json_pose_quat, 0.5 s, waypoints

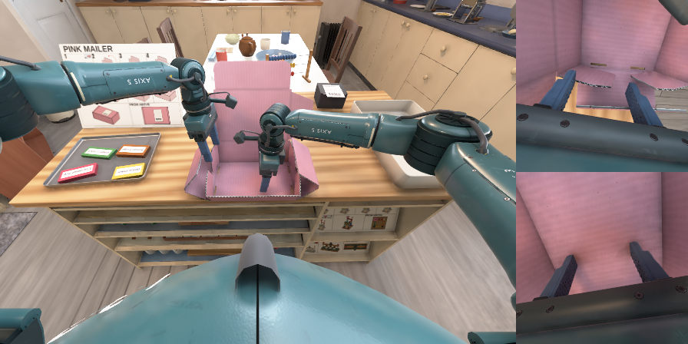R 495 -17 816, 0 12 -99, 100 1 0, 76. L 540 136 895, -8 -10 -99, -99 10 7, 72. Base. Head 0 48. Camera 105 -1 1274, 67 0 -74, 0 -100 0
{"right": {"position": [0.495, -0.017, 0.816], "rotation": [0.045, -0.702, -0.709, -0.044], "gripper": 0.076}, "left": {"position": [0.540, 0.136, 0.895], "rotation": [0.062, 0.670, -0.739, 0.011], "gripper": 0.072}, "base": [0.000, 0.000, 0.000], "head": [-0.001, 0.839]}

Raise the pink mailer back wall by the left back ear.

{"right": {"position": [0.496, -0.017, 0.801], "rotation": [0.048, -0.702, -0.709, -0.043]}, "left": {"position": [0.519, 0.136, 0.891], "rotation": [0.086, 0.648, -0.756, -0.016], "gripper": 0.043}}
